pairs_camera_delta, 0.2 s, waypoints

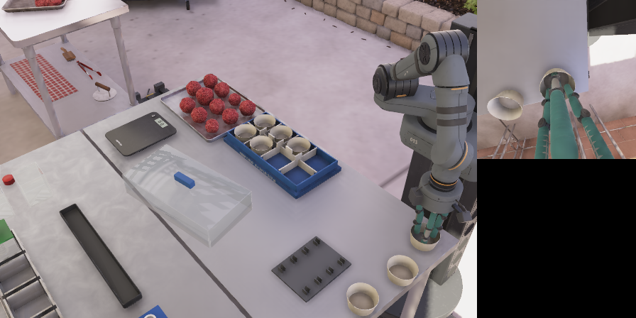R 513 207 1328, 5 75 66, 37 -63 68, 38. Base. Camera 1092, -5 -75 -66

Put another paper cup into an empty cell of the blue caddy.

position x=-1 y=-21 z=-20 rotation rx=-0.2 ry=+0.0 rz=+0.0 grip=+1
